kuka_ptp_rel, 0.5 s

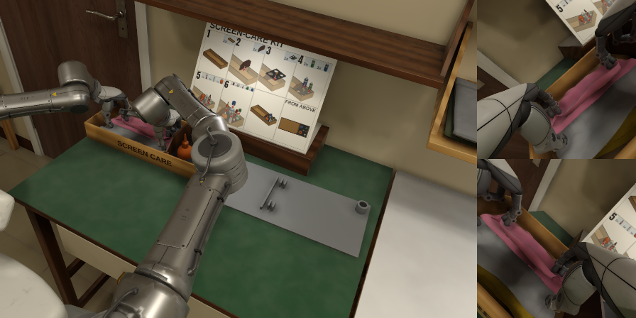R joints 99 21 -86 57 -108 61 -123, 762 96 28, 4 -1 -100, 99 12 4, 44, tips 14 21 134, 26 81 135, 7 81 135, -11 44 71. L joints 67 62 -61 95 62 -60 41, 775 290 29, 4 -1 -100, -98 19 -4, 41, tips 14 -23 134, 25 -79 136, 7 -82 136, -11 -43 71. Torso joints 498. Base. Camera -63 -428 800, 72 24 -65, 39 -92 9

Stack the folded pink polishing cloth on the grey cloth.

R: PTP_REL {A1 0.64, A2 0.49, A3 -0.24, A4 1.16, A5 -0.64, A6 0.10, A7 1.06}
R: GRIP(35.0)
R: SET_thumb({thumb_x 0.4, thumb_y 4.3, thumb_z 0.1})
R: SET_index({index_x 0.0, index_y -5.1, index_z 0.0})
R: SET_middle({middle_x -0.3, middle_y -9.3, middle_z -1.5})
L: PTP_REL {A1 0.09, A2 0.44, A3 0.32, A4 0.74, A5 -0.40, A6 -0.10, A7 0.44}
L: GRIP(32.7)
L: SET_thumb({thumb_x 0.4, thumb_y -4.5, thumb_z -0.1})
L: SET_index({index_x -0.1, index_y 7.5, index_z 0.2})
L: SET_middle({middle_x -0.1, middle_y 5.7, middle_z -0.7})
